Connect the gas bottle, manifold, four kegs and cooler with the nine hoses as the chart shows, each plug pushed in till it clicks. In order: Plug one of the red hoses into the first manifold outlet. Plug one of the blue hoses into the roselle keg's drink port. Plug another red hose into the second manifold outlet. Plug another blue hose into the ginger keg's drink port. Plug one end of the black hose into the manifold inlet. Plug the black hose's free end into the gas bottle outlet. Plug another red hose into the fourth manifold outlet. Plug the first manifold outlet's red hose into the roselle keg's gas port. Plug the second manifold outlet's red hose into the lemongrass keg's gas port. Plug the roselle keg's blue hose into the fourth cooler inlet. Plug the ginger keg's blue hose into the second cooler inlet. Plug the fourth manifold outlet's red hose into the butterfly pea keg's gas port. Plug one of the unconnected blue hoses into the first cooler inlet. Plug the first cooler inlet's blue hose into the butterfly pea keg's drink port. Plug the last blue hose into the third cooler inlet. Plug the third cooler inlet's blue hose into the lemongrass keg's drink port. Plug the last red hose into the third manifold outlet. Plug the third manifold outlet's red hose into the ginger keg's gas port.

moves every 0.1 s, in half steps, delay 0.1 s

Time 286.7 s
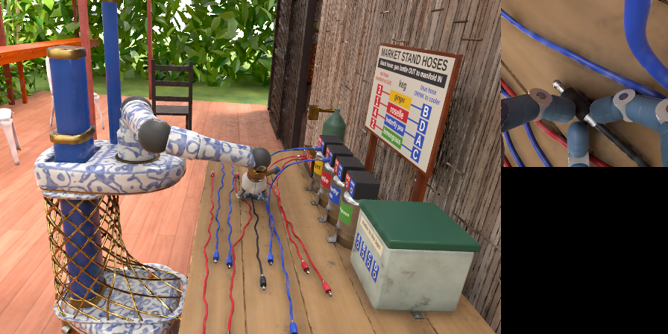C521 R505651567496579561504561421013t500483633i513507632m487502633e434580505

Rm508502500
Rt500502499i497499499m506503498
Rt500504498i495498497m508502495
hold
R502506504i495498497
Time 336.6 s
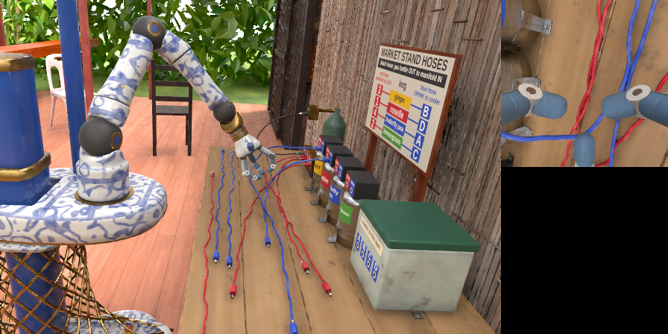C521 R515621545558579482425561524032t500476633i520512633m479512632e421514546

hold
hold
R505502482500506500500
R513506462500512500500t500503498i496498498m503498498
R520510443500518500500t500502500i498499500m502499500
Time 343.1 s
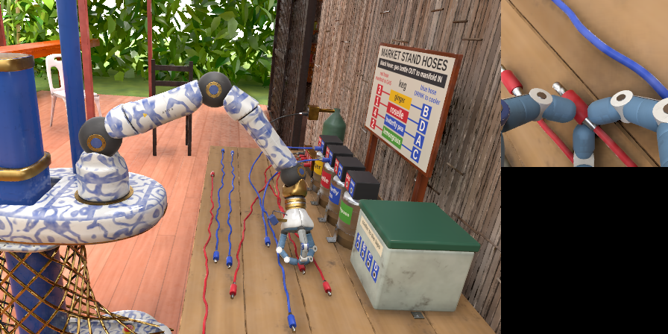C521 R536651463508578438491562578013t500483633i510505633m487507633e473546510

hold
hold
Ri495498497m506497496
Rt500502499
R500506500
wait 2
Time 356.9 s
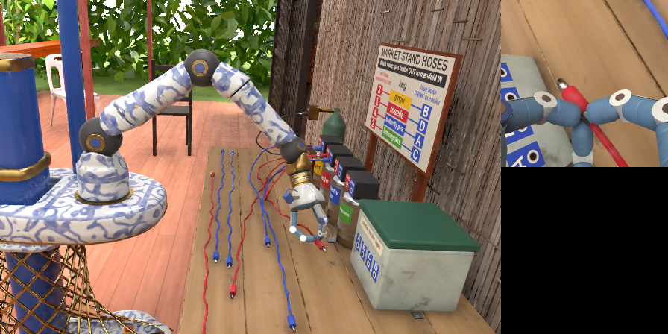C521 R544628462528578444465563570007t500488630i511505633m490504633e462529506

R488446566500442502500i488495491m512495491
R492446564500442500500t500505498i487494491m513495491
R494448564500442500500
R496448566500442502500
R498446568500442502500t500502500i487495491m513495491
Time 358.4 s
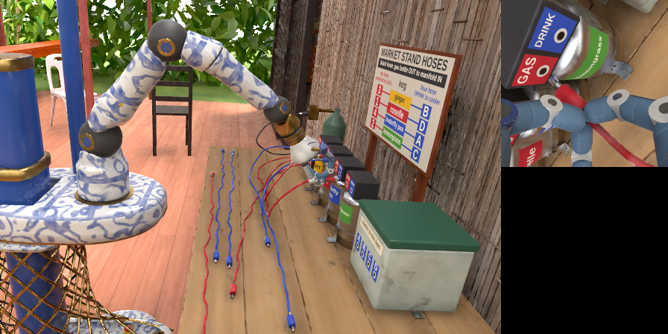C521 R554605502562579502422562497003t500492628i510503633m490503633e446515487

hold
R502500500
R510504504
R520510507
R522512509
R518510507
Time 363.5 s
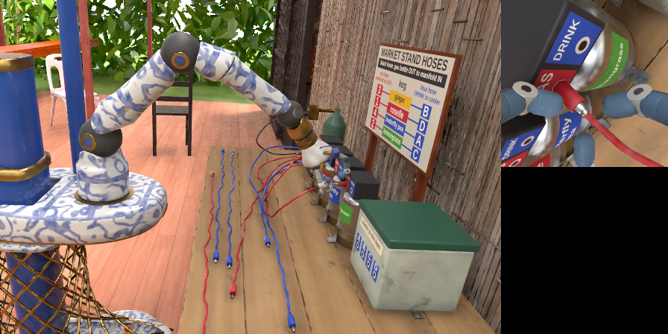C521 R563607505562579502421562497034t500473633i521512632m479512632e454522487

R482456491500502500500t500502500
R467452475500506500500t500501500
R453462455500514502500
R438480432500528502500
R433502414500542500500t500503500i497499501m503498501
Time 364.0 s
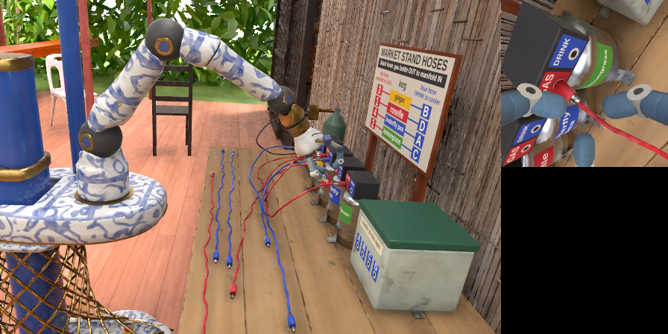C521 R554597497561579497421562503032t500476633i521512632m479512632e445515486

R441522402500552500500t500502499i498499499m502499499
R455536393500558502500t500500499i499500500m501500500
R475548389500560502500t500500499i498499499m502499499
R487556390500562502500t500504498i494497497m506497497
R489560394500562502500t500502501i499499501m501499501
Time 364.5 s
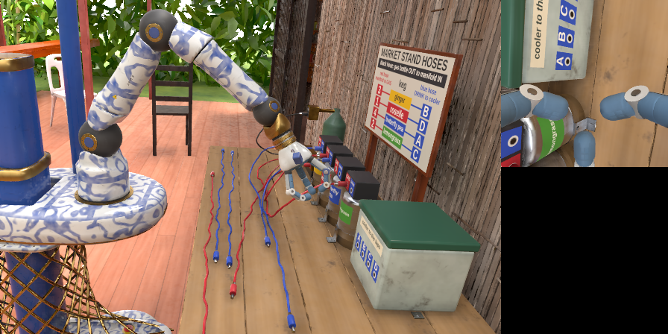C521 R542605470553579469432561540028t500477632i519511632m481511632e440510493

R483558396498562500500t500502500i497498499m503498499
R475558397498564500500t500499502i502501502m498501502
R469558399498562500500
R465562395498562500500
R463562395498558500500
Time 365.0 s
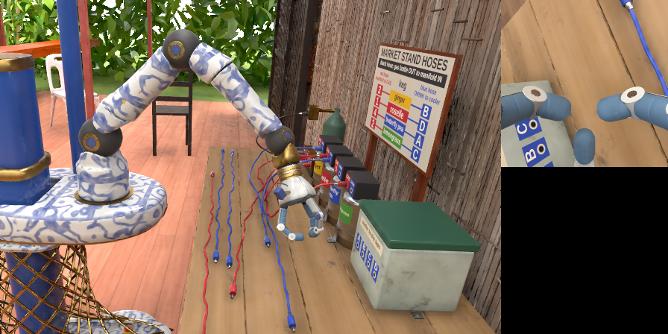C521 R534622439525579444468561572025t500479633i518510632m483510632e456523492

R465560401498552500500
R469558417500544500500
R474558435500534500500
R483556455500524500500
R491550476498512500500
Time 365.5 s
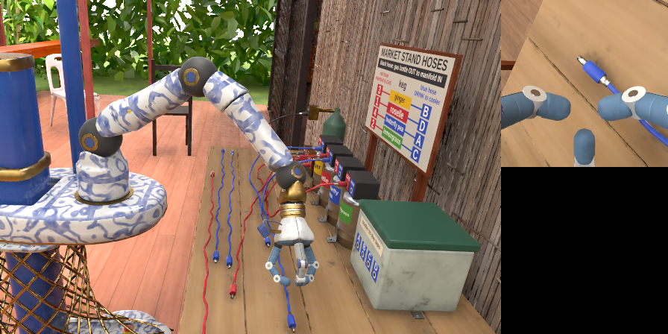C521 R526638419503579439496561579025t500479633i518510633m482510633e466537484

R496540490
R500520498
R500506500
hold
hold
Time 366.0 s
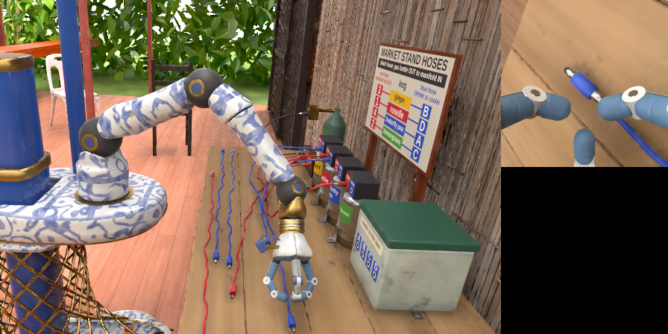C521 R525643418502579438497562579025t500479633i518510633m482510633e468541484

R498506488t500501500i499500500
R495516476e504512492
R495526476500498500500e508518494
R498530486e510520496
R498526494e508516498
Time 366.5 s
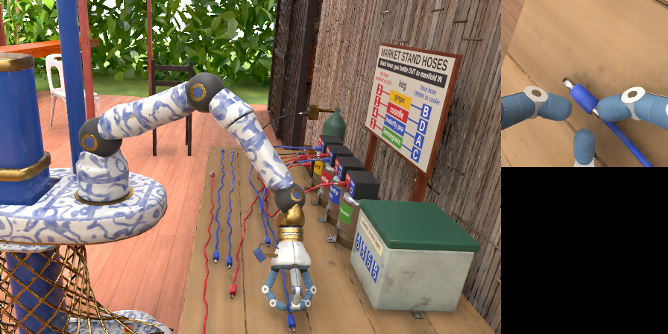C521 R524647414503579438496562579024t500480633i517510633m482510633e469543482

R498518498t500503500i498498500m502499500e506512500
R498510500t500505500i496497500m504498500e502506500
Rt500505500e500502500
R498504498t500504500i496498500m504498500
Rt500502500i495498500m504498500
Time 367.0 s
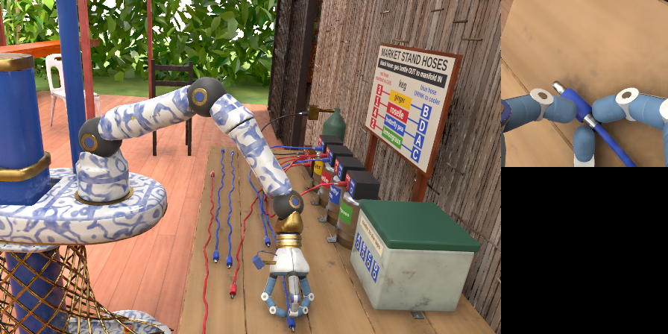C521 R524651413503579438496562579016t500485633i514507632m485508633e470546482

R500504500t500499500m504498500
R500506500i495498500m504498500
R500506500502500500500i500501500m504498500
Rt500503498i496499497m504498497
Rt500505497i495499496
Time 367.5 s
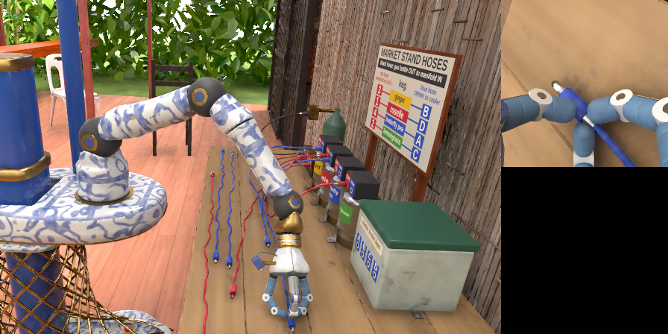C521 R524651413503579439496561579011t500484632i511505633m489506633e470546482

Rt500505498
Rt500504499
Rt500502500m504498497
R500502500
R500492502
R500478506
R500460508i495498497m505498497
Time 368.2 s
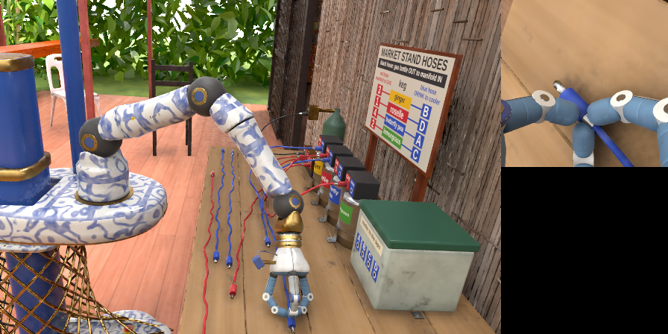C521 R524650414503579439496561579009t500486631i511505632m489505632e470546482

R498448510500496500500t500502500i494498497m506498496
R496442510500480500500t500502499i494497496m507498495
R498440512500462500500i493497495m508498495
R508448514500450500500t500503498i492497494m509498494
R518460513500444500500i491496494m509497494
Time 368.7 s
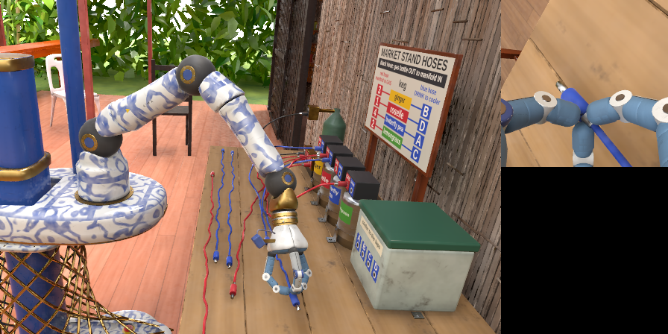C521 R524636417515579440482561577008t500487631i511505632m489505632e463534483

R526472515500442500500i490496493m510497493
R531478517500442500500t500503499m511496493
R533482517500440500500i489496492m512496492
R533484517500440500500t500503499i488495491m512496491
R533484517500440498500t500506497i488495492m512494492
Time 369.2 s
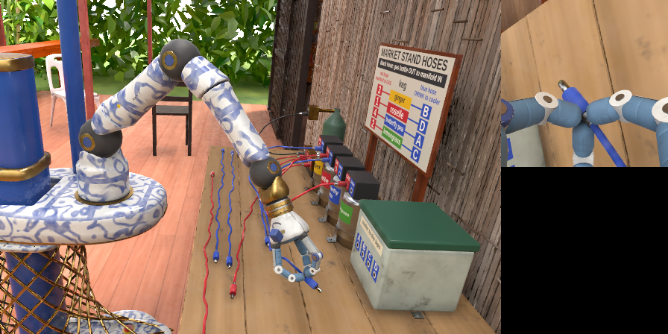C521 R533630421542579456444561556007t500488630i511505632m489505632e454525479

R532486515502442498500
R534488513502442498500
R538488511500440498500i488495492
R542490513500440498500i487495491m512496491
R546494511502444498500
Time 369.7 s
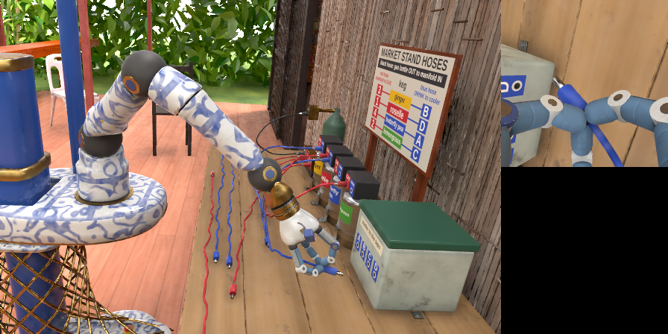C521 R544627428559579487422561515003t500493628i510504633m490503632e438535445

R550504506504456498500t500503500m512496491
R550516506504472498500
R540524505502486498500
R528522503
R514514502t500501500i489495492m511496492
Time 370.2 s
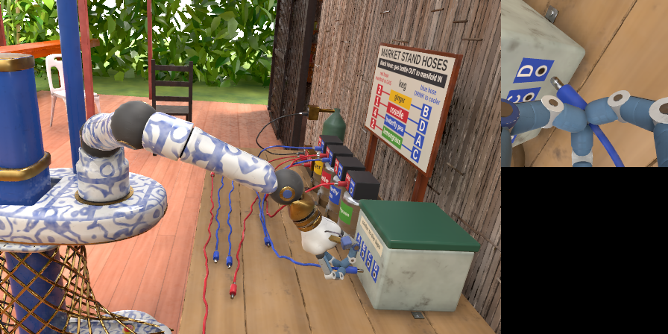C521 R556630430561579502421561497003t500493628i510504633m490504633e440555435

Rt500500502i490496494m510497494
R500500500
Rt500501501
Ri490496493
R502500502
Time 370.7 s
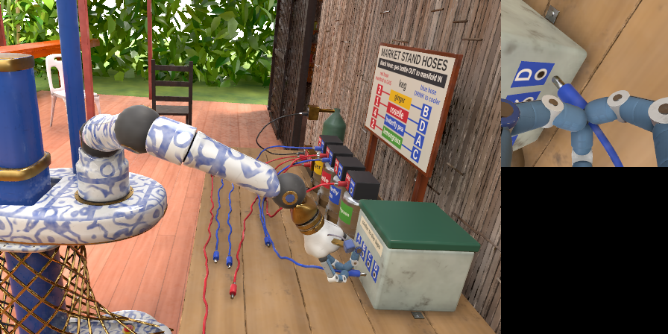C521 R556631430561579502421561497003t500493629i510504634m490504634e441555435

R510502508
R520506513
R524506515
R520506513
R514504510
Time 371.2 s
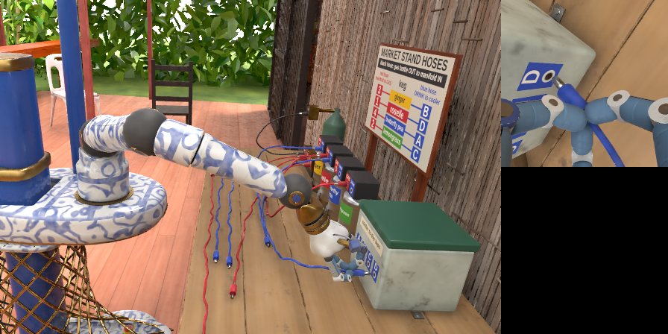C521 R561632433561579502421561497003t500493629i510504634m490504634e445557437

R510506508
R508506506
R508504504
R506504502
R504504502
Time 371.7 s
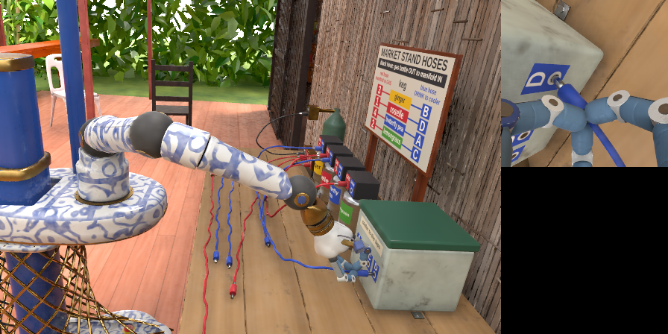C521 R563634434561579502421561497003t500493629i510504634m490504634e448559438

R504504500
R506502496
R504502496
hold
hold
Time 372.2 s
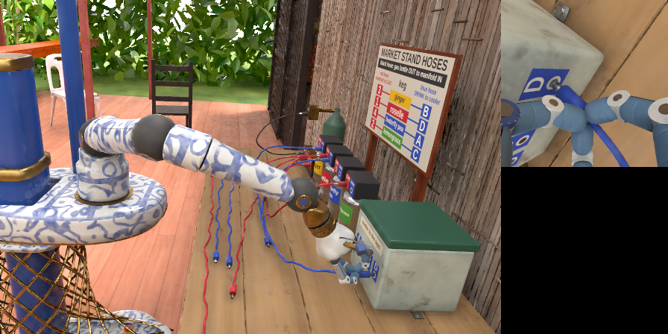C521 R564635434561579502421561497003t500493629i510504634m490504634e448560439

hold
hold
R506498500
R510498500
R514498502t500502500i489495492m511496492
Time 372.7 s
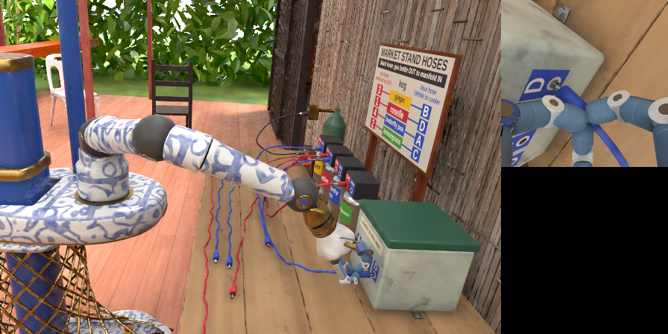C521 R564634434561579502421561497002t500493629i510504634m490504634e449561439

R518498501i488494491m512495491
R520500501t500503499i487493490m513494490
R520498501i486493490m514493490
R520500503i486492489
R522500501
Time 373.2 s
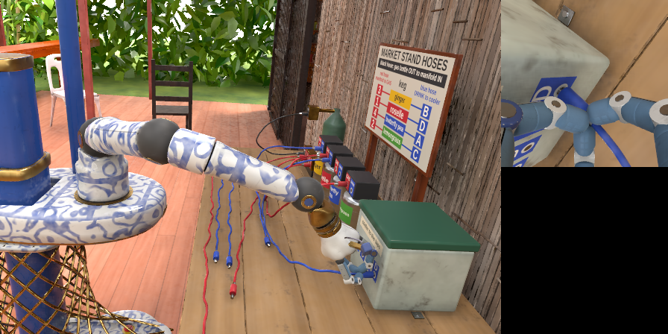C521 R567634434561579502421561497002t500495628i510506634m490506634e451563440

R520500501t500502499
hold
R516500501
hold
hold
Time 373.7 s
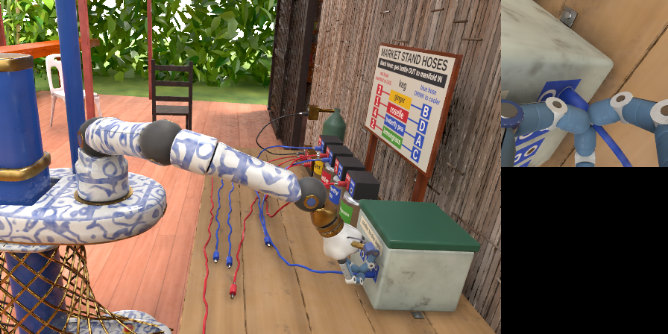C521 R568634434561579502421561497002t500496628i510507634m490507634e452564441

R506500500t500499500i488492491m512492491
R498500500t500492503i497497495m503497495
R494500500t500484504i507504498m493504498
R494498500t500482505i511507499m490507499
R494498500t500483504i512508500m489508500
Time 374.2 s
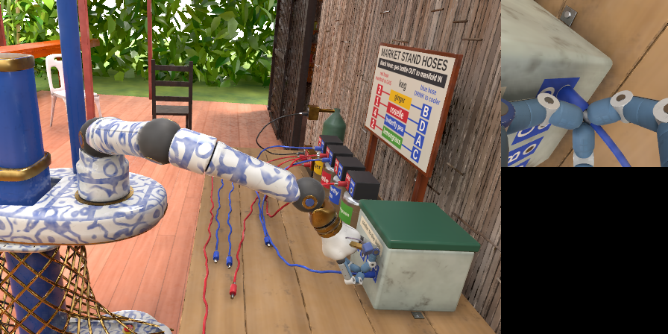C521 R567634434562579502421562497012t500486631i512507632m488507631e451562440

R494500500t500492502i507504501m493504501
R494498500t500494502m497501501
R494496500t500496501
R492494500
R492488500
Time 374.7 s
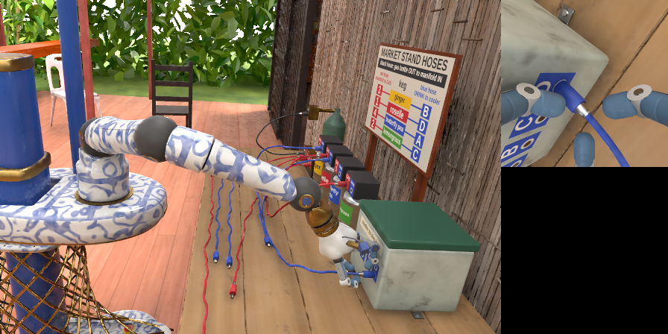C521 R565634434562579502421562497034t500474633i521512632m479512633e449561439

R490472500t500502499
R484458502
R470446515500504500500
R459444531500512500500t500501500
R442452558500526500500t500501500e474370561
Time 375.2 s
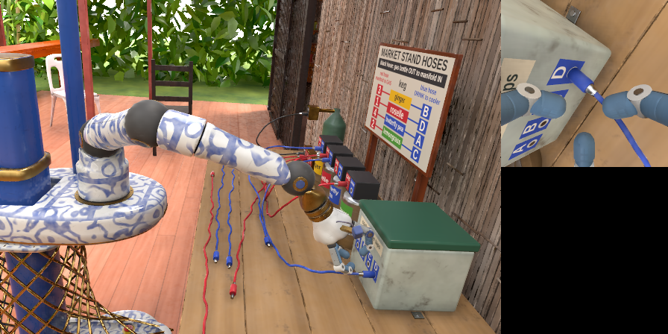C521 R559623437562578499422562500033t500475633i521512633m479512633e443548440

R430464576500538502500t500502500i498499500m503499500e487348612
R425470594502550502500t500501499i498499499m502499499
R429470602502556502500t500504498i494497497m506497497
R441466606502560502500t500499500i499500500m501499500
R451468606500562502500t500503499i496498498m504497498
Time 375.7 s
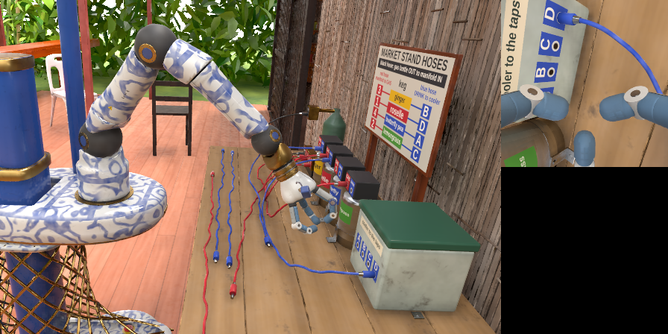C521 R542615457558578476428562531026t500478631i518511631m482510631e442518472

R449476602500562502500t500500501i501500501m499501501
R443484602500562502500t500502500i498498500m502499500
R441504598500560504500t500504499i495496498m506497498
R441524596500560504500t500500501i501501501m499501501
R441546594500562504500
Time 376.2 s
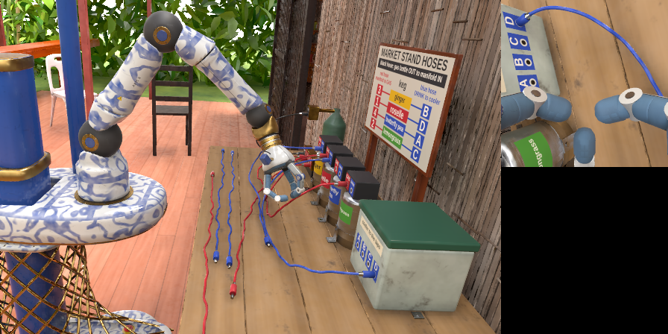C521 R526612484534579448459562567018t500481631i514508630m486508631e443512499

R445564588500560504500
R462584563500554504500e573562538
R481596537500548502500e577572526
R492592516500538502500
R498580506500528502500
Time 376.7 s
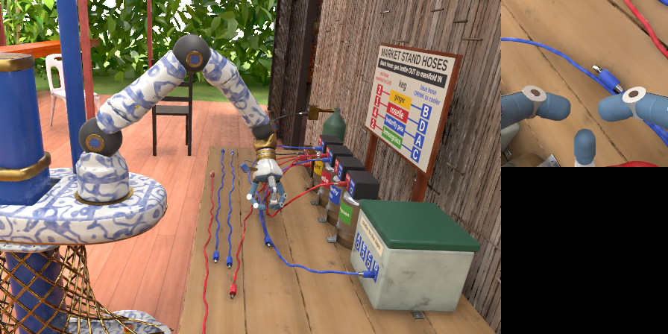C521 R517631497508579439490562578025t500479633i518511632m482511632e457523508

R500562500502514500500
R500546498
R500524500
R500508502500500500500
hold
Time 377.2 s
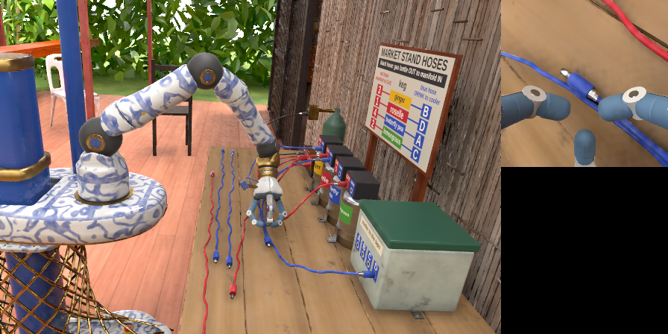C521 R516643498503579438497562579025t500479633i518511632m482511632e466534510

hold
R497504480500504500500t500498500i502501500m498501500
R497510462500508500500
R497522458500508500500
R497530466500508500500
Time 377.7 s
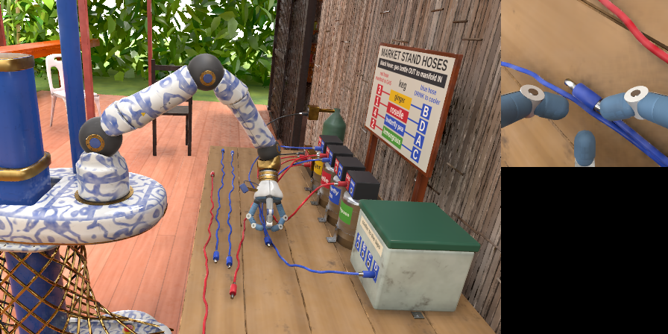C521 R516645493500579438500562579029t500477633i519511632m481511632e466535509

R499528482
R500522496502500500500
R498514510500484500500
R497506518500472500500
R496502516500478500500i501501501
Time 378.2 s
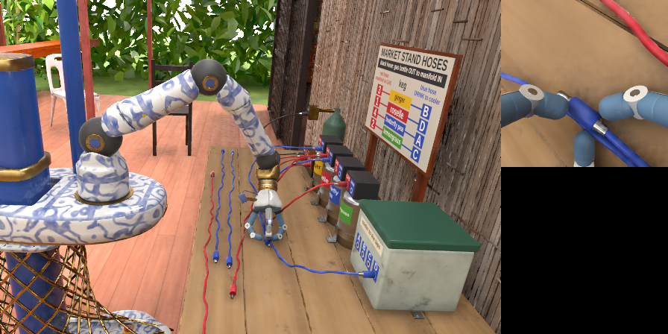C521 R516650491503579439497562579028t500477633i519510631m480511632e468538508

hold
Ri501503502
Rt500503500i499501502m502500501
Rt500505500i496499501m504499501
R500502500t500505500
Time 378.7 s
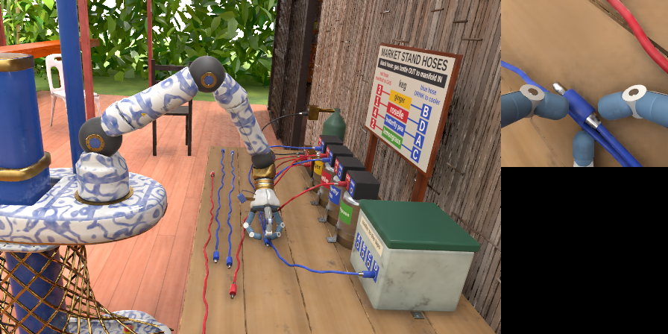C521 R515650492507579439491561579027t500478633i519509633m481510633e467536509

Rt500504500i495499500m505498500
Rt500504500i495499500m505498500
Rt500504500i495499500m505498500
Rt500504500i499501500m506498499
Rt500499500m506497499
